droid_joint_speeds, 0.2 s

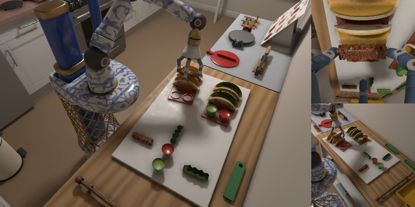R joints -89 44 -65 98 23 68 36, 414 253 123, 7 -31 -95, 95 -26 16, 92, tips 0 -59 147, 48 28 147, -41 24 146. Torso joints 529. Base. Camera 715 -507 785, -36 56 -74, 84 55 1

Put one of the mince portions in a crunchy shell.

[0.05, 0.07, 0.09, 0.06, 0.06, -0.13, -0.01, 0.46, 0.000, 0.000, 0.000, 0.000, 0.000, 0.000, 0.000, 0.000, 0.000, 0.000, 0.000, 0.000, 0.00]
